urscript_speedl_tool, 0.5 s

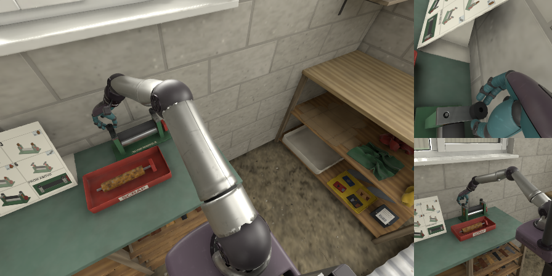R -430 644 590, 0 100 0, -100 0 1, 32, tips 14 23 124, 24 70 125, 6 70 125, -10 41 64, -22 40 58. Base. Camera 803, 0 78 63, 100 0 0

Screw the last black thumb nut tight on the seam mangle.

speedl(in_tool([0.001, 0.001, 0.000, 0.01, 0.00, 0.10]), a=5)
rq_move(192)
set_thumb([0.002, 0.009, 0.000])
set_index([0.000, -0.006, 0.000])
set_middle([0.000, -0.009, 0.000])
set_ring([0.000, 0.000, 0.002])
set_little([0.000, -0.001, 0.002])
set_base([0.000, 0.000, 0.000])
